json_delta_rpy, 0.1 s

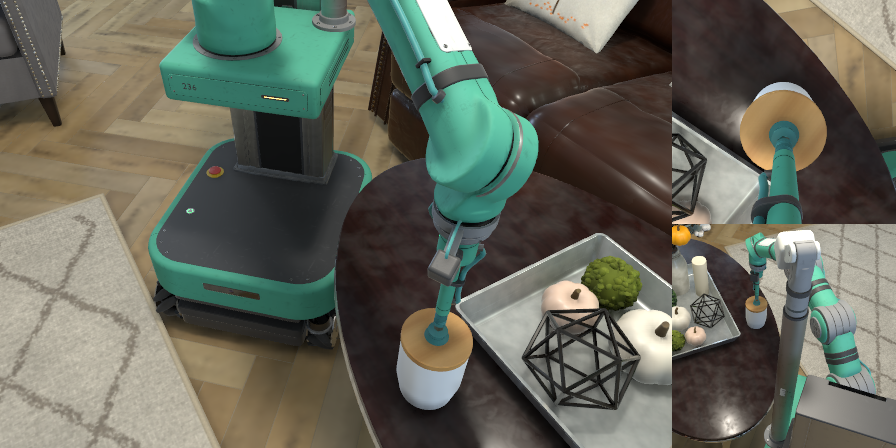R 566 459 610, 0 0 -100, 0 -100 0, 40. Camera 1017 426 1231, -70 -16 -69, -23 97 0

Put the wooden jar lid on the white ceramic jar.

{"arm": {"position": {"x": 0.7, "y": -0.2, "z": 14.6}}}
